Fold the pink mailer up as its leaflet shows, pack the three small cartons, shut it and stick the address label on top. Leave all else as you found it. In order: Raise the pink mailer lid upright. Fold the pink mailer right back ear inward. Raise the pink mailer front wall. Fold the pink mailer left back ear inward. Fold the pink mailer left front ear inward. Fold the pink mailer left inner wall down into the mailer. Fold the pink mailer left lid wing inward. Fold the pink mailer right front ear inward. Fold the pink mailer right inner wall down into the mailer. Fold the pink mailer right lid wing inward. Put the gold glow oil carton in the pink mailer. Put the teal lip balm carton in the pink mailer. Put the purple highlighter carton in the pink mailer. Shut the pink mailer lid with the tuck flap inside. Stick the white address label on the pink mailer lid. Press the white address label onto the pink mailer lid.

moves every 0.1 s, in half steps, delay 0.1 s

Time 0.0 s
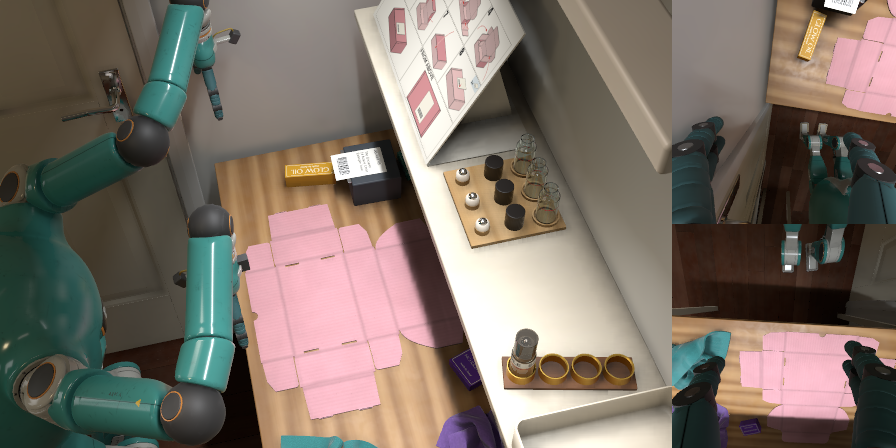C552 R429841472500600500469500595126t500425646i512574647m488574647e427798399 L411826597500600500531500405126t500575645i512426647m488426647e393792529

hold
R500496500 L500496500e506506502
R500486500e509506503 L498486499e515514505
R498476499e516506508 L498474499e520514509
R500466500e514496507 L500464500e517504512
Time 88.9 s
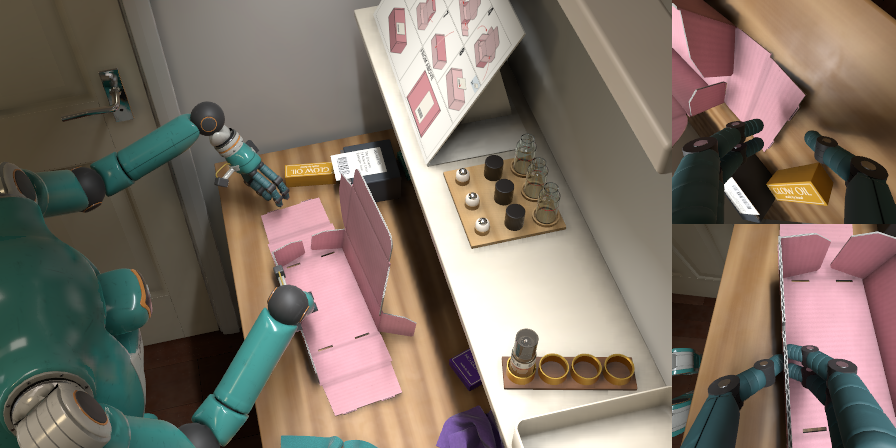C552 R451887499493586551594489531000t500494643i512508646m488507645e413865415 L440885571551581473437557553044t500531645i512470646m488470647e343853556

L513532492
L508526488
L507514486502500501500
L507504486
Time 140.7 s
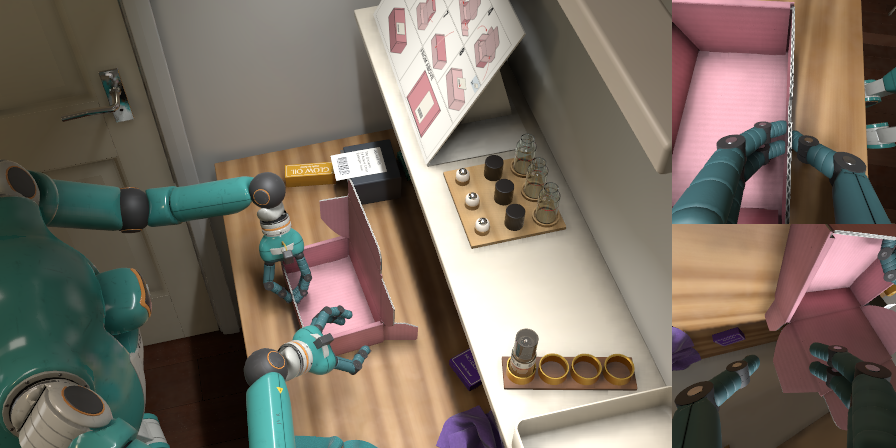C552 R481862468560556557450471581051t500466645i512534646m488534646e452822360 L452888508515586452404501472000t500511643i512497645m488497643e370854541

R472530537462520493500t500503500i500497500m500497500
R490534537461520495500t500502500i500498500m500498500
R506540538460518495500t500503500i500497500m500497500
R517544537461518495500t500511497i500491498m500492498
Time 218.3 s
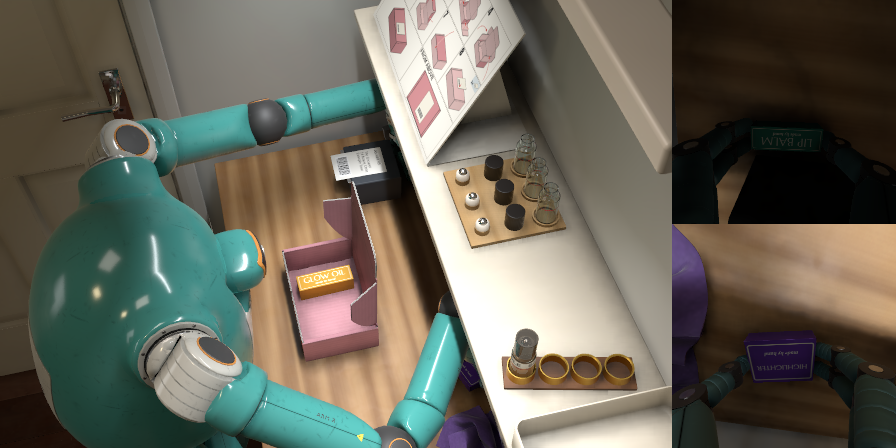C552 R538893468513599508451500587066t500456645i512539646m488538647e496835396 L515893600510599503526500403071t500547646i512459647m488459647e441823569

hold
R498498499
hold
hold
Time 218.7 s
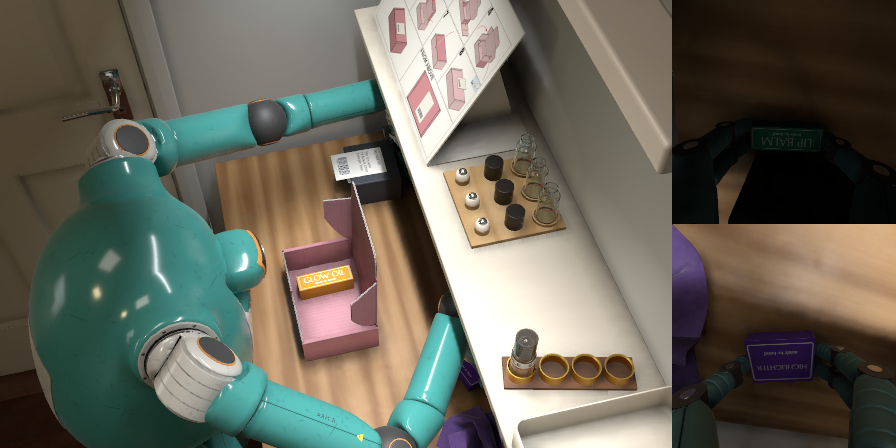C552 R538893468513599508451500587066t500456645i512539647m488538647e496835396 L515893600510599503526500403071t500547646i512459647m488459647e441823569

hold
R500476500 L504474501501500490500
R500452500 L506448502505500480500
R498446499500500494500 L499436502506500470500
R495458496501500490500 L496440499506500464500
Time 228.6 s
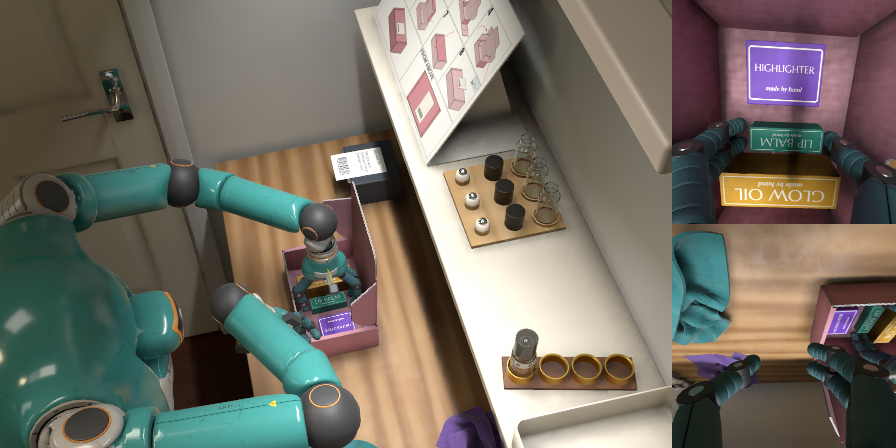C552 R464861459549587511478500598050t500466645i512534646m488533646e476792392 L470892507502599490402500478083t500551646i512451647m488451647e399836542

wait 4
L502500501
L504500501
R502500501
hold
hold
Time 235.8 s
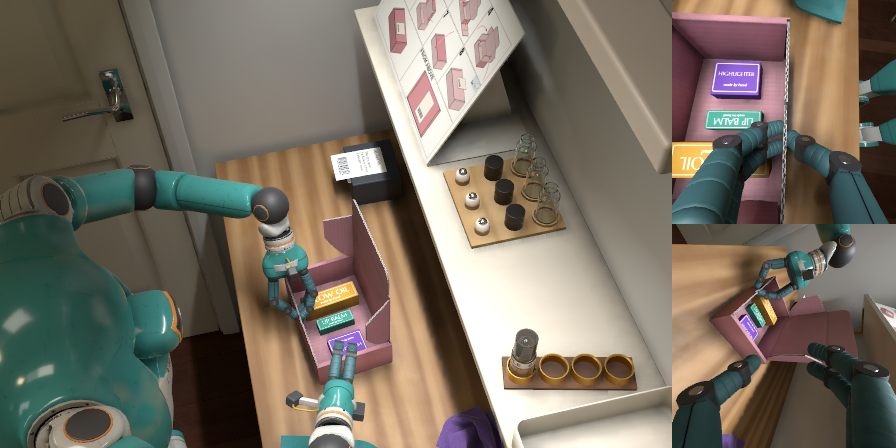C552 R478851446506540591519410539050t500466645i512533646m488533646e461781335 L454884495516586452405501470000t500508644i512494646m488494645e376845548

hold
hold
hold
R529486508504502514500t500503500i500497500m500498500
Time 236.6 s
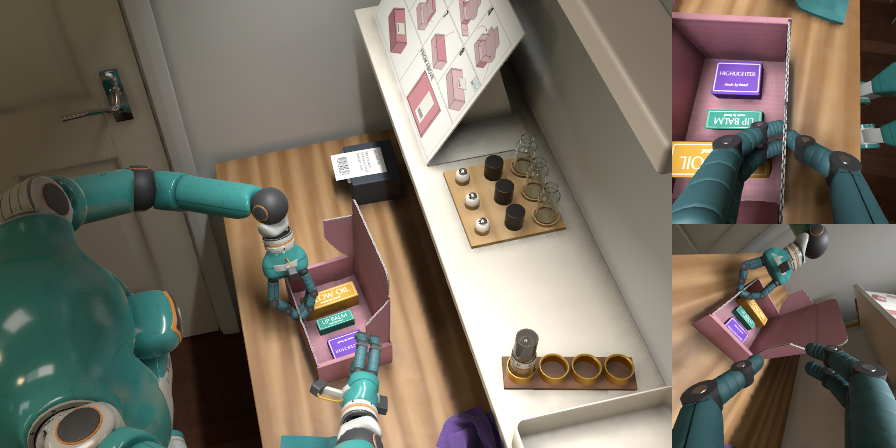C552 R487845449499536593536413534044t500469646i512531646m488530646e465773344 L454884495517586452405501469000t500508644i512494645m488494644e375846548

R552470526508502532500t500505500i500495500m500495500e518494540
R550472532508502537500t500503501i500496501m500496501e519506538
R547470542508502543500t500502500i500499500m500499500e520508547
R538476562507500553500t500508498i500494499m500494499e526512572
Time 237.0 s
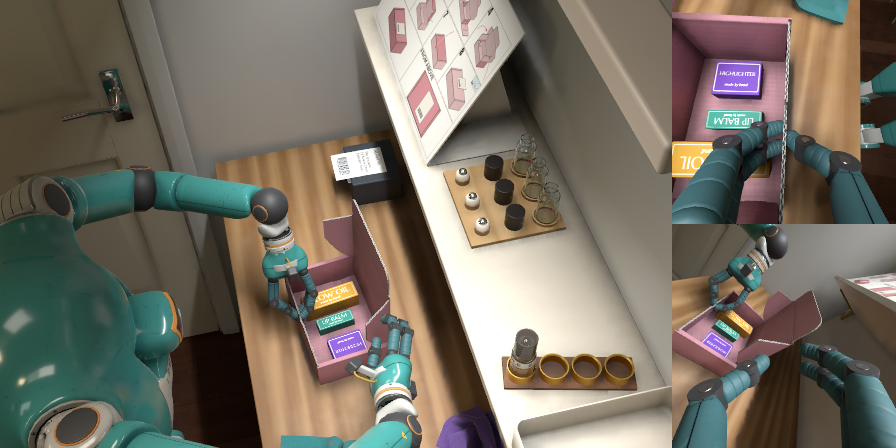C552 R497839456492529595558423529032t500476645i512525647m488525647e469771353 L454884495517586452405501469000t500508644i512494645m488494644e376846548

R530478578506498557500t500499500i500499500m500499500e526524579
R518490557503498539500e517524550
R509498522
hold
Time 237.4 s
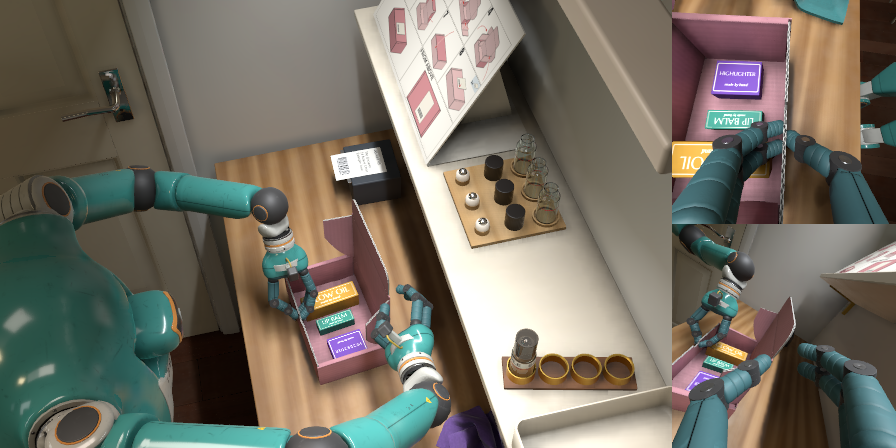C552 R502835468481523596578445528029t500477645i512523646m488523646e474775367 L455884495517586452405501469000t500508644i512494645m488494644e375846548

hold
hold
R502502501
R503506499
hold
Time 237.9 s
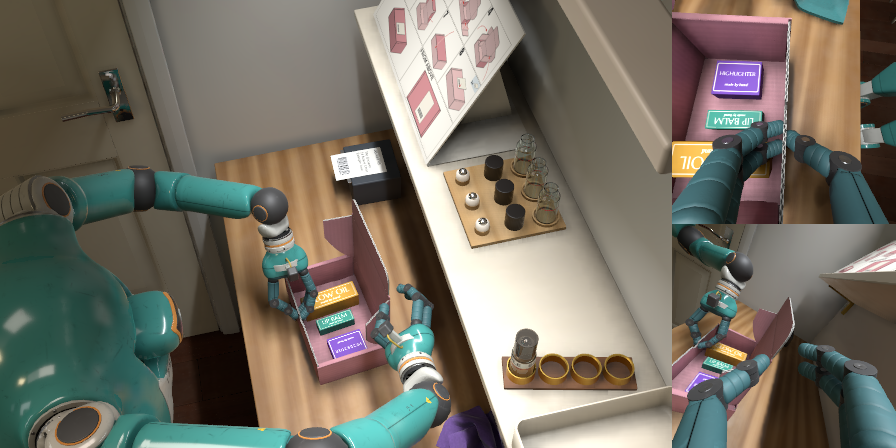C552 R502835468482522596578444528030t500476645i512523646m488523646e474775367 L455884495517586452405501469000t500508644i512494645m488494644e375846548

R504504501
hold
hold
R493504533
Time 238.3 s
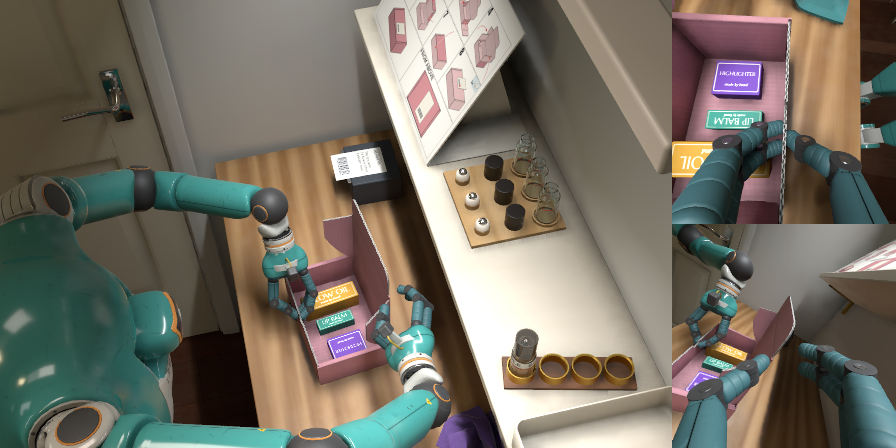C552 R502835468482522596578444528030t500475645i512523646m488523646e474776367 L455884495517586452405501469000t500508644i512494645m488494644e375846548

R484508564501500498500
R485510569500502494500
R494508549499502485500
R498504529498504468500t500504499i500497499m500497499
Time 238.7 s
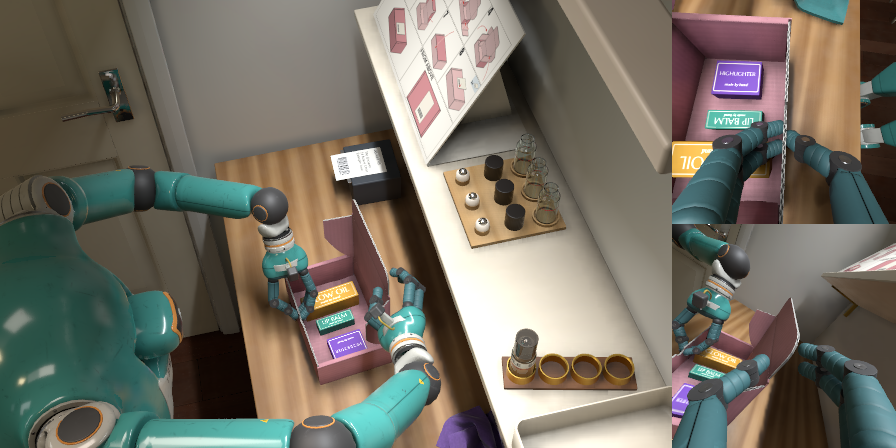C552 R499837479483523596576442527030t500475645i512523646m488523646e475778373 L455884495517586452405501469000t500508644i512494645m488494644e376846548

R498502518496504450500t500499500i500501500m500501500
R494502513490502442500t500503500i500498500m500498500
R489500513487498440500t500504500i500497500m500497500
R484500516485496440500t500503500i500498500m500498500
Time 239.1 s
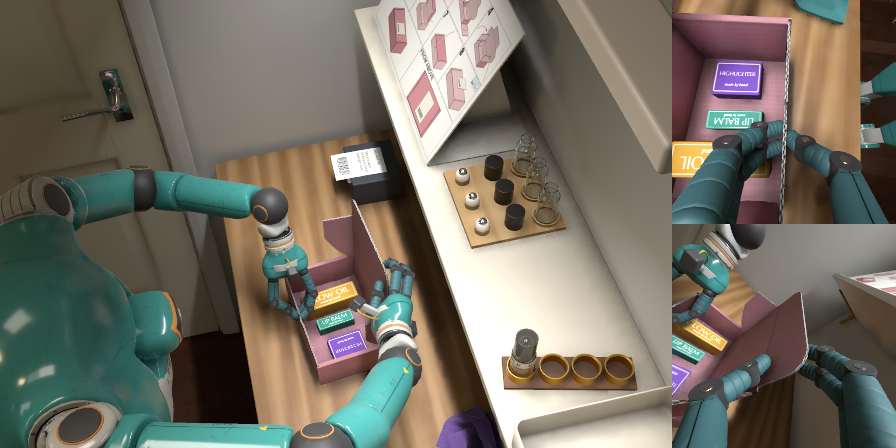C552 R498837483495531595551419529028t500477645i512523646m488522646e475778370 L455884495517586452405501469000t500508644i512494645m488494644e375846548

R481500517483496439500t500499500i500501500m500502500
R480502521480494440500t500497500i500502500m500504500
R482504521480494442500t500495500i500503500m500506500
R481510525477492443500t500496500
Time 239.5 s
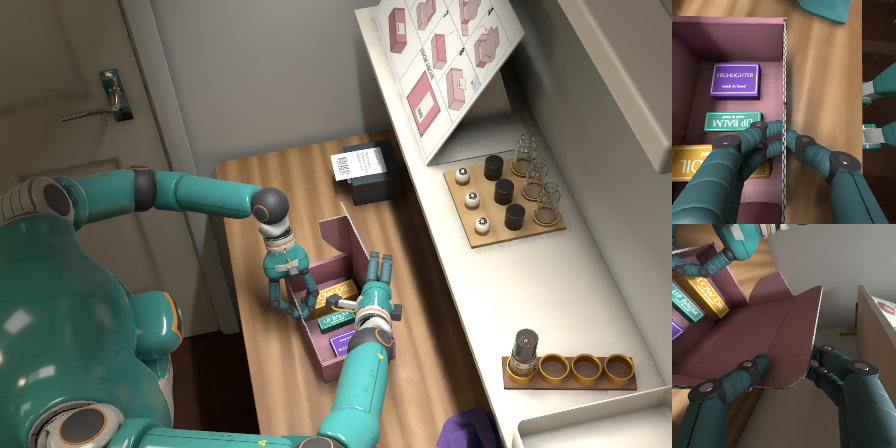C552 R494837485508542590512410541032t500475645i512526647m488523646e475779366 L455884495517586452405502469000t500507644i512493646m488494644e376846548

R480516527479494444500t500496501
R480528533490500448500
R484542535502504456500t500496500i500499499m500503500
R491540526510504470500
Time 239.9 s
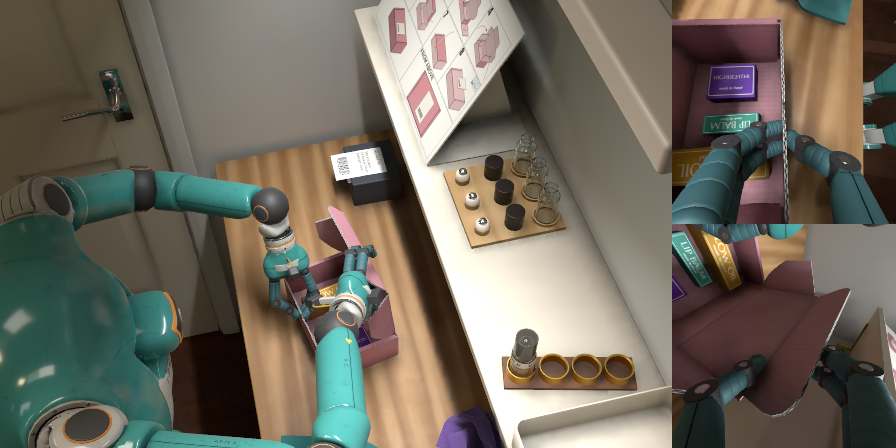C552 R490841490524545586478417550040t500471646i512531647m488526646e476788368 L455884495517586452405502469000t500507644i512493646m488494644e376846548

R494534517513498479500t500494500i500499499m500504500 L492526499
R494532511513494479500t500494501i500497500
R490534511514494473500t500498501i500499500m500499500
R489538509512498464500t500503500i500496500m500496500
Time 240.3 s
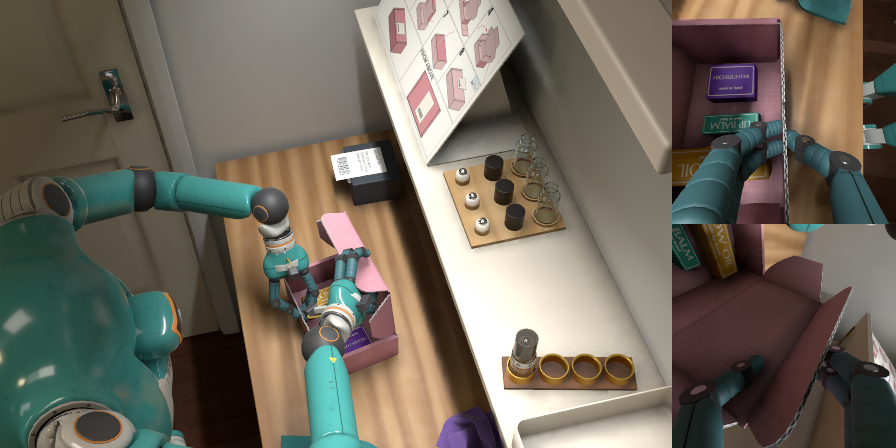C552 R489845493530532590463417542045t500469645i512533646m488530646e474808367 L455884495518586452405502469000t500507644i512493646m488494644e376846548

R489542509509502456500t500509499i500492499m500492499
R492550506500510456500t500515496i500485497m500487497
R495552502493518459500t500516495i500483497m500487496
R497540501491514476500t500506498i500488498m500493498
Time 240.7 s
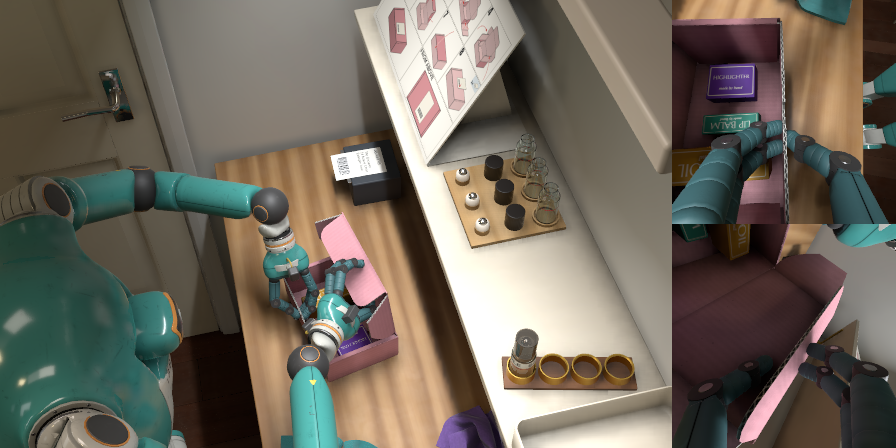C552 R487852493542517589442430541027t500482642i512530646m488523645e466829366 L455884495518586452405502469000t500507644i512493646m488494644e376846548

R502522501494504492500t500484504i500502501m500510502
R503500499503490499500i500506502m500516503
R499492497506480500500t500488504i500504502m500511503 L492524499t500483492i500514494m500513495
R497488497508476501500t500492501i500506501m500507501 L492512499t500494497i500505498m500504498
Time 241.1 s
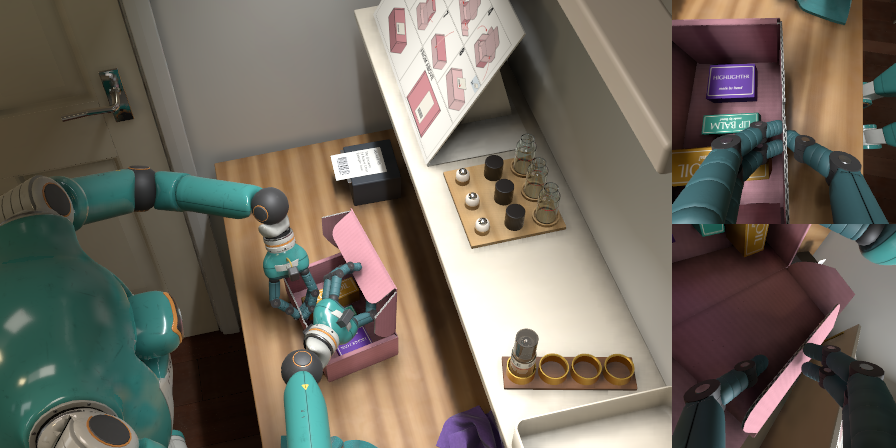C552 R487854493543514589437435541040t500472645i512530647m488529646e464834367 L455884495517586452405502469000t500507644i512493646m488494644e376846548

R493486496508476501500t500495500i500506500m500503500 L492500499t500501500i500499500m500499500
R479488480506482502500t500495500 L494498498t500502500i500498500m500499500
R464492464i500503500 L496500499t500503500i500498500m500498500
R456492445500500506500t500499500 Lt500504500i500497500m500497500
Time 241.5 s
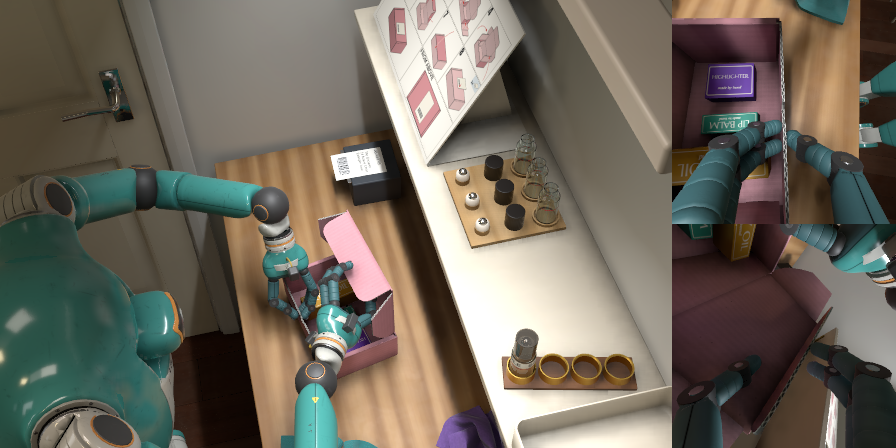C552 R484851490530510595432432528052t500466645i512537647m488533647e462834361 L455883495516587452405500469002t500510644i512490646m488492645e376846549

R459494435497506516500i500498500 L497498503t500507501i500493500m500493501
R484490437488516536500i500497500e519424456 L495474515m500493501
R513488445481528555500e539390478 L491448531500502500500t500505501m500494501
R529486447476534564500e538382488 L487440549504508493500t500505500i500496500m500495500
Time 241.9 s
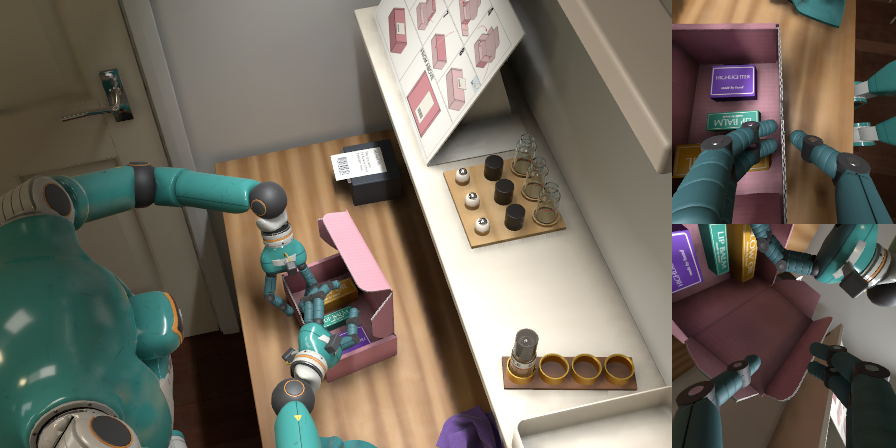C552 R478848476534521591448423538052t500465645i512535647m488534647e462826350 L454879497516587452405501469014t500516645i512484646m488485646e376845550

R532494445475534566500t500501500m500499500e529386491 L484446564509512486500t500505500i500496500m500495500
R531494452475532566500i500499500 L483448579513518481500t500505500i500495500m500495500
R534494463477532566500 L485450588513520479500t500505500i500495500m500495500
R539498480478534564500 L488454583514520477500t500505500i500495500m500495500
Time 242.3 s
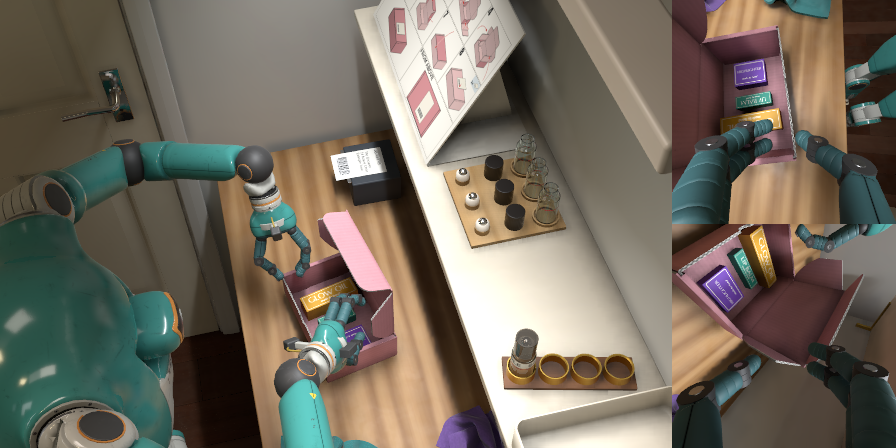C552 R485846465537554576498419559050t500466645i512534647m488533647e469801348 L451866512521588457403514480025t500522645i512479646m488479646e371837558

R542500493477532562500 L496458568512520479500
R554498504477530560500e519454555 L511462553511520481500t500504500i500495500m500495500
R566496512480528557500e519486562 L528464541511518481500
R553500512484522545500 L549464536513518481500t500505500i500495500m500495500
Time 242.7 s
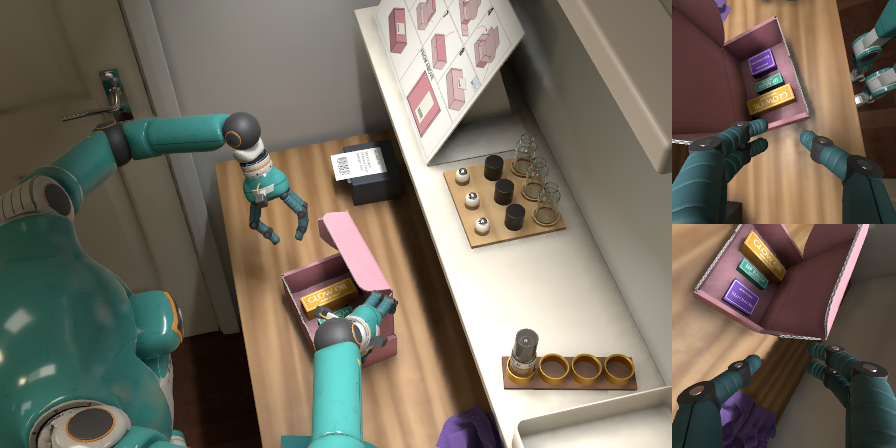C552 R496846464523579557545439566050t500466645i512534647m488533647e472786356 L451857526530587461405530496036t500527645i512474646m488474646e364829564

R525500508492510523500 L570462541513518479500
L591462542514518477500t500506500i500495500m500495500
L608462542514520477500i500495500
L593472532510516482500
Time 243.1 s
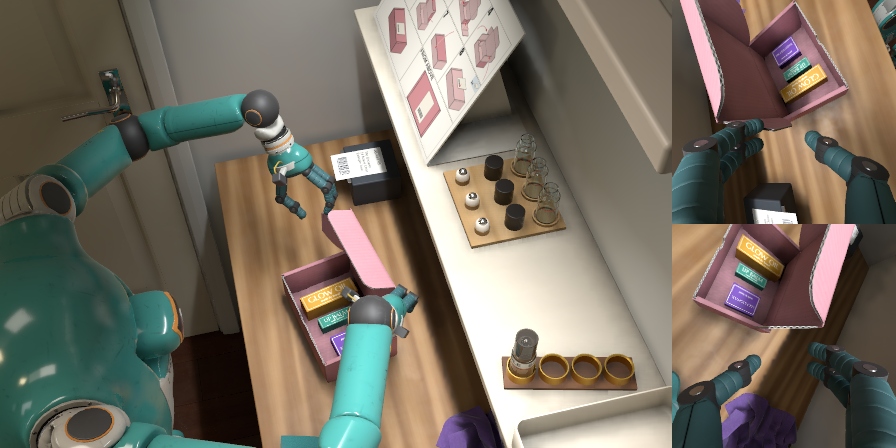C552 R500846465514585551558451565050t500466645i512534647m488533647e475786363 L468849534538586465411545512046t500533645i512469646m488469646e373825563

L548488514506508489500i500498500
hold
hold
hold
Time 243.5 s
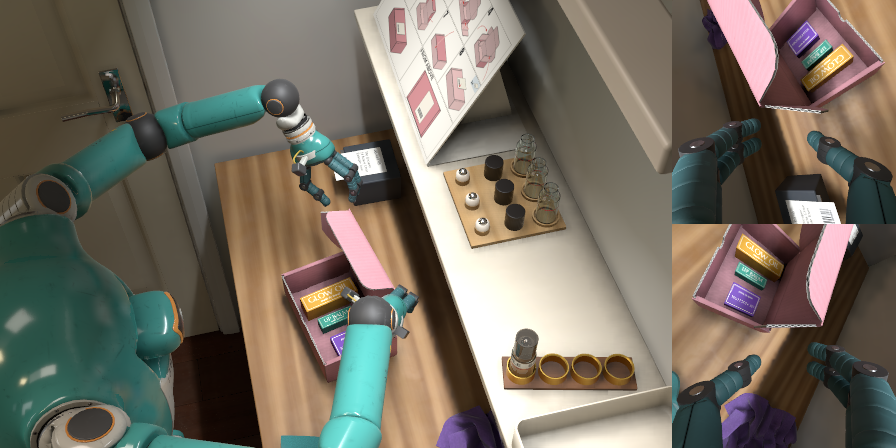C552 R500846465515584551558450565050t500466645i512534647m488533647e475786363 L477846537542584466416550519050t500534645i512467646m488468646e382822561

hold
hold
R498502499 L500502500
R496502499 L500504500
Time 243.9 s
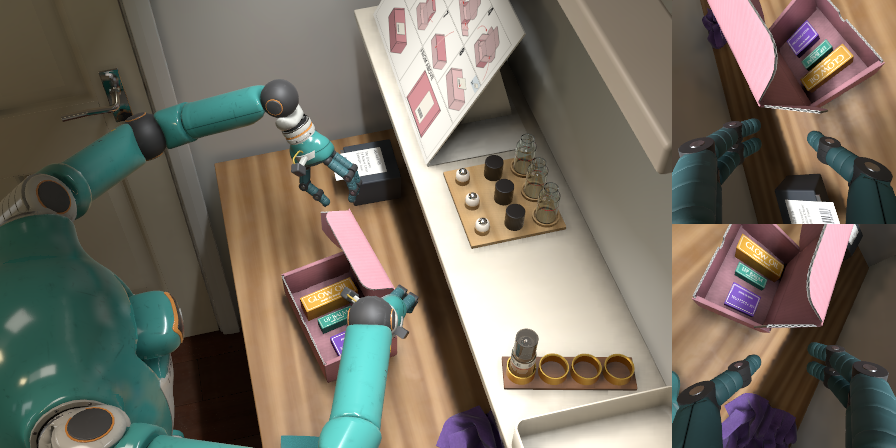C552 R500846465515584552558450565050t500466645i512534647m488533647e475786363 L477846538542584466415550519050t500534645i512467646m488468646e382822561

hold
hold
hold
R515512531494498504500 L514516484500490513500
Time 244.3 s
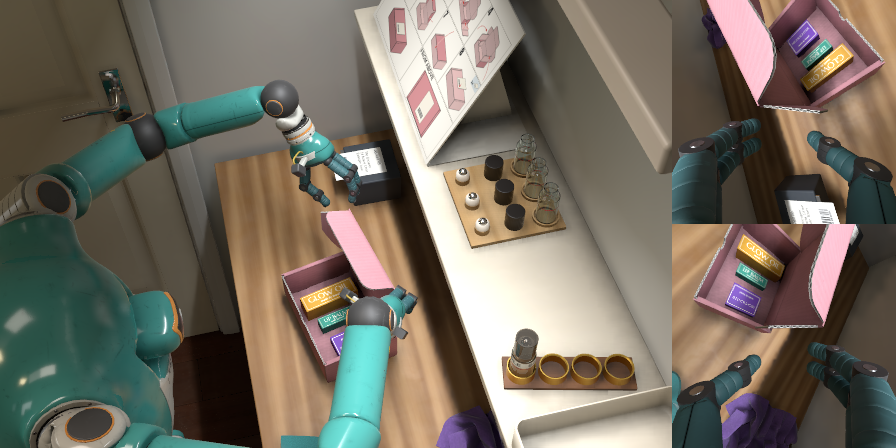C552 R500846465515584552558450565050t500466645i512534647m488533647e474786363 L477846538542584466415550519050t500534645i512467646m488468646e382822561

R528522560487496506500 L526530467503480522500
R521524569485494506500 L527530459505488516500
R503518558487494502500 L518518460504500506500
R488514547492492497500 L505510466504508495500
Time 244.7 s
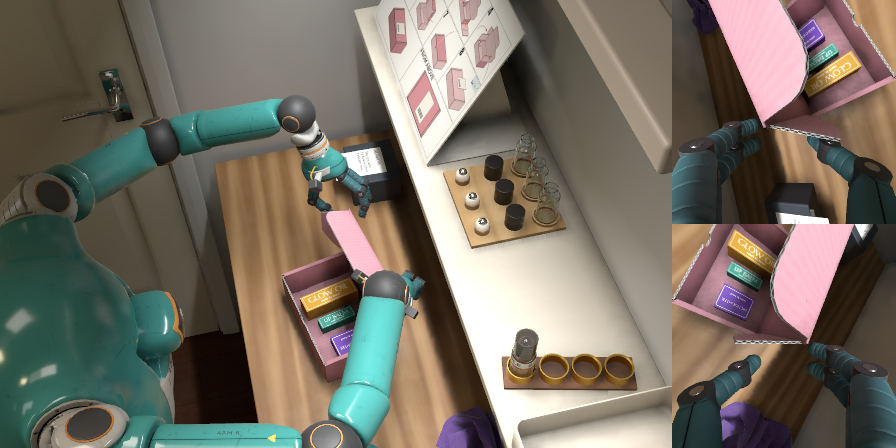C552 R504850476510589545557458571050t500466645i512534647m488533647e477788376 L482851531535589471409540513050t500534645i512467646m488468646e389822558

R479512537498490493500 L493510470504512489500
R468514514508486484500 L471514475504516476500
R453516494519478475500t500499500 L452518475502522463500
R443522480529474472500 L443522476502524458500t500499501
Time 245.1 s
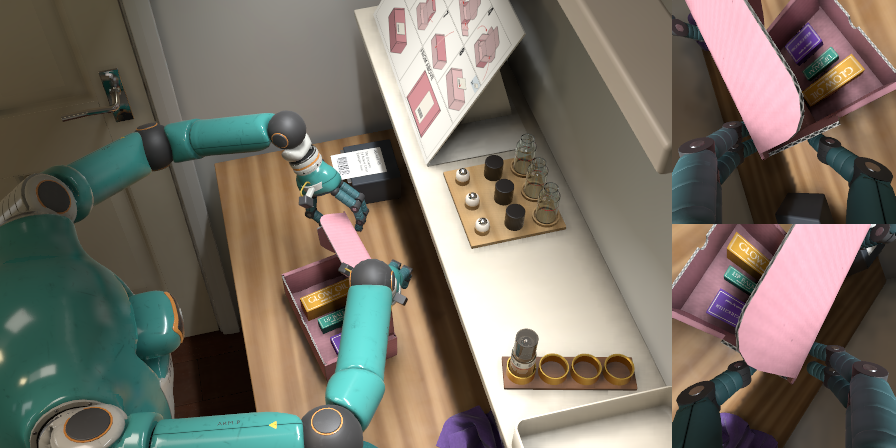C552 R498853482513587547546453575050t500466645i512534647m488533647e477790383 L478854525544585470417551523050t500534645i512467646m488468646e386826558

R438524477533470471500e491530416 L445524477499526460500
R443534476531466472500e486538423 L450532479500528462500
R448540478528462474500t500501500e483548433 L456540481502532465500i500502500
R456548481524458474500e484544448 L461548484502534469500
